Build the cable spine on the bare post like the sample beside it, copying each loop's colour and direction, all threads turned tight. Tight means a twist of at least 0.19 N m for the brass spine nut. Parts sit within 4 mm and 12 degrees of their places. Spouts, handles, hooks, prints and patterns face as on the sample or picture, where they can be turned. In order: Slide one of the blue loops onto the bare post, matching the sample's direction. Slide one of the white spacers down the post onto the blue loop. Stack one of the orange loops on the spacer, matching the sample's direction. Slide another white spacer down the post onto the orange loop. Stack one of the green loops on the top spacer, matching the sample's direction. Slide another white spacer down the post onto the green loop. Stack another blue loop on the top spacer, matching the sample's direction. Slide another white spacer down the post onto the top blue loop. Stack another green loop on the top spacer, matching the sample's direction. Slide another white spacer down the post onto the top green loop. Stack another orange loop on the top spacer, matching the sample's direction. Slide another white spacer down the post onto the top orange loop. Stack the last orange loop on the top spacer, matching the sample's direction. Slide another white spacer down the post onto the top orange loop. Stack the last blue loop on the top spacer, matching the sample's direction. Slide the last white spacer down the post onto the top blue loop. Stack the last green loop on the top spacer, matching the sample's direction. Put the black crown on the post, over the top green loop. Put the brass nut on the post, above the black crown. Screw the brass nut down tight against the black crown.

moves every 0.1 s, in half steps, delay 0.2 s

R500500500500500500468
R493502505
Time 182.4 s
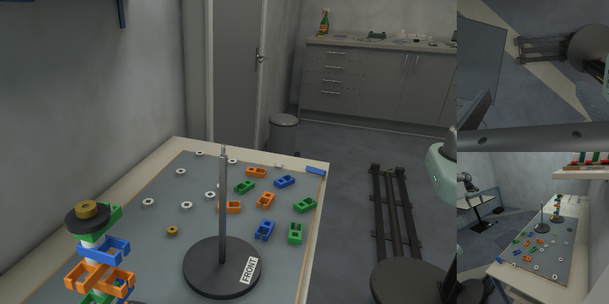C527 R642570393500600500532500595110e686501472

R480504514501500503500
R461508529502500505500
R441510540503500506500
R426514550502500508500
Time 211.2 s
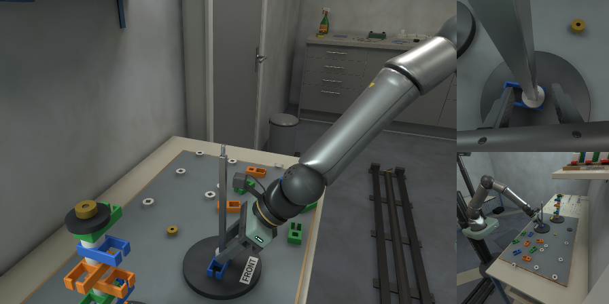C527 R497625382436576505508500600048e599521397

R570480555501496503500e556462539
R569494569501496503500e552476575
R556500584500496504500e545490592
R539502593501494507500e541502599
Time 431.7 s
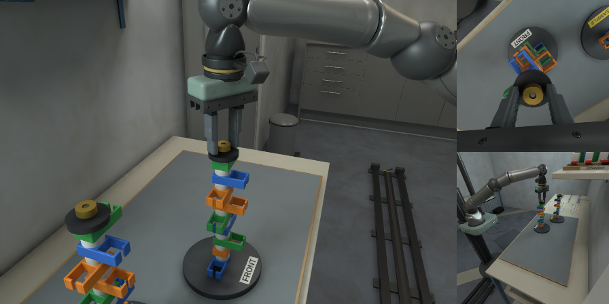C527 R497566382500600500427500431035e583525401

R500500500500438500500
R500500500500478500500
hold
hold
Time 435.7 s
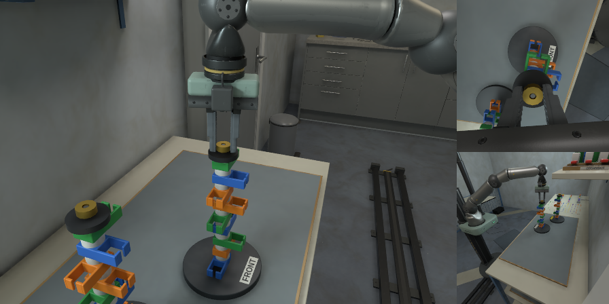C527 R497566382500600500600500492025e586520392

R500500500500530500500
R500500500500530500500
R500500500500530500500
R500500500500524500500
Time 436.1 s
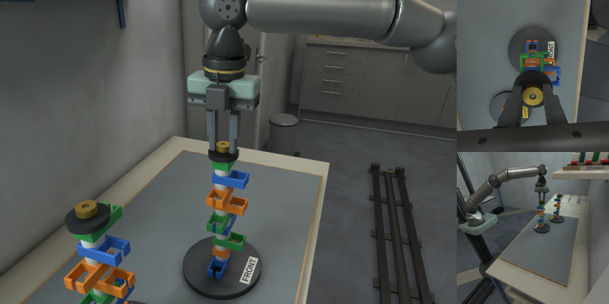C527 R497566382500600500595500469025e586520391

R500500500500514500500
R500500500500510500500
R500500500500510500500
R500500500500512500500
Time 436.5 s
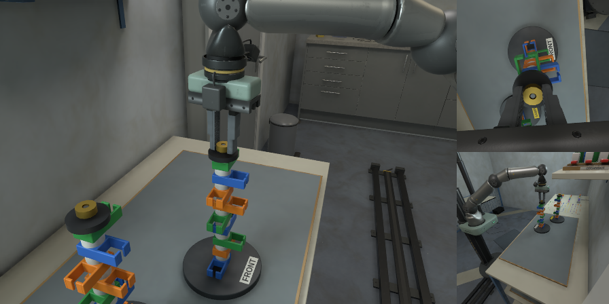C527 R497566382500600500589500455023e586520391

R500500500500512500500
R500500500500520500500
R500500500500528500500
R500500500500524500500
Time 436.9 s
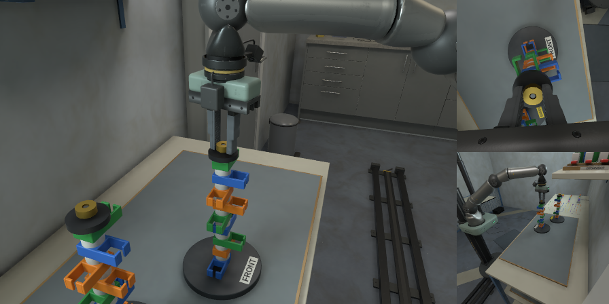C527 R497566382500600500585500447023e586520390

R500500500500516500500
R500500500500496500500
hold
hold
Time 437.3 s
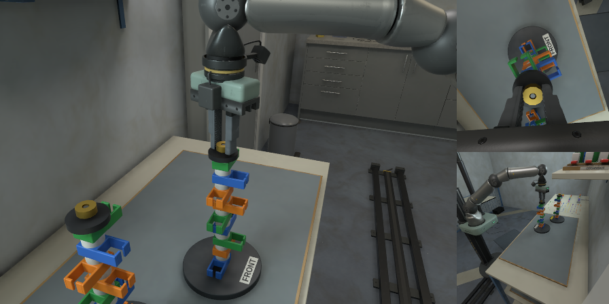C527 R497566382500600500577500436023e586520390

hold
hold
R500500500500508500500
R500500500500516500500
R500500500500514500500
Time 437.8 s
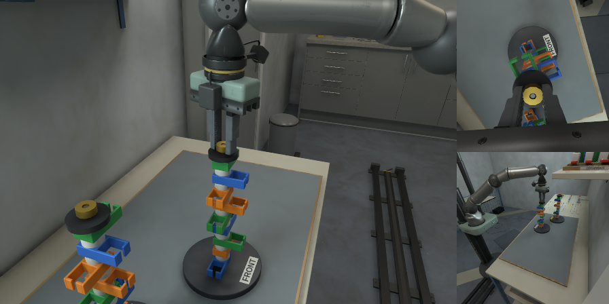C527 R497566382500600500578500438023e586520390

hold
hold
R500500500500504500537
hold
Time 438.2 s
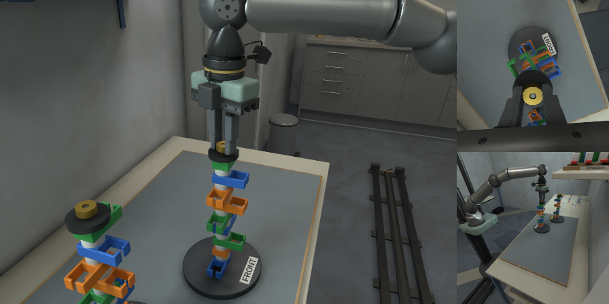C527 R497566382500600500574500433023e586520390

hold
hold
R500498500
R500486500
R503472499
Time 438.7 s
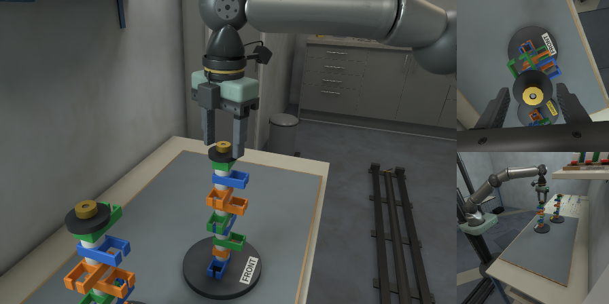C527 R497566382500600500573500432060e586520390

R516460500
R531452502
R558456503
R583468503
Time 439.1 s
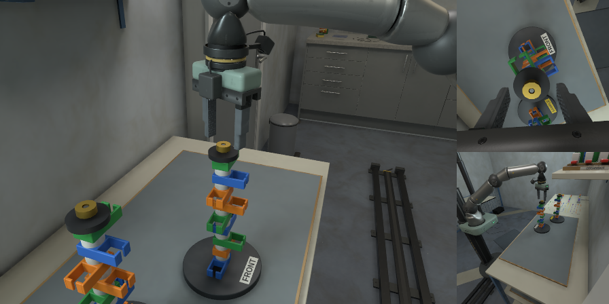C527 R498560382500600500573500432060e587519390

R597478504
R596486506
R590492503
R583492503
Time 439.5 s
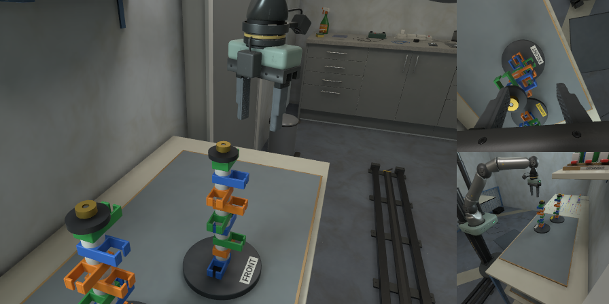C527 R515553383499600500573500432060e605500392

R563492503
R538496501
R518500501
hold
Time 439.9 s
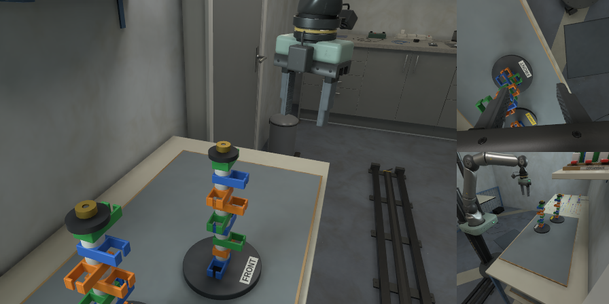C527 R532551384499600500573500432060e622489392

hold
hold
hold
hold
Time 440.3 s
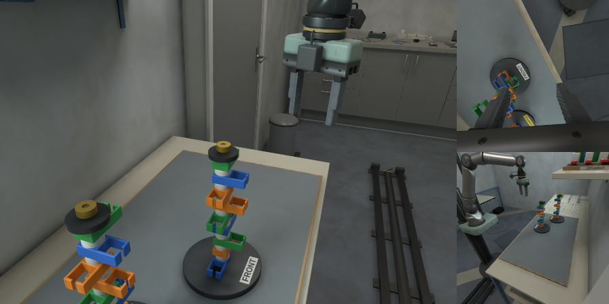C527 R534551384500600500573500432060e625488392

hold
hold
hold
hold
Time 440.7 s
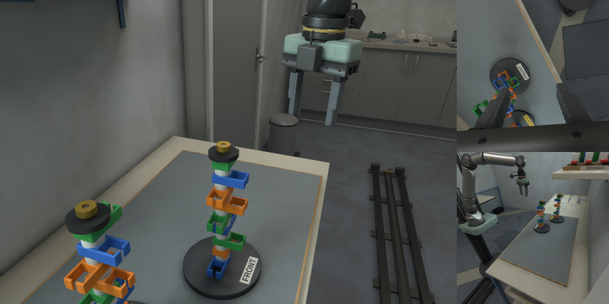C527 R534551384500600500573500432060e625488392

hold
hold
hold
hold
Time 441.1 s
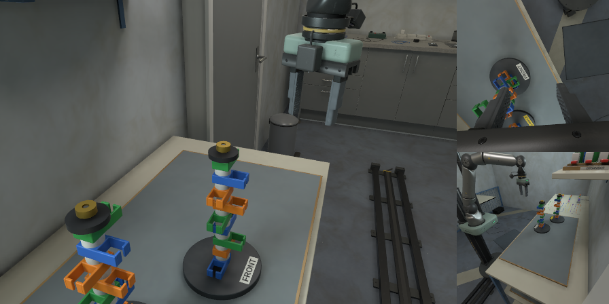C527 R534551384500600500573500432060e625488392

done
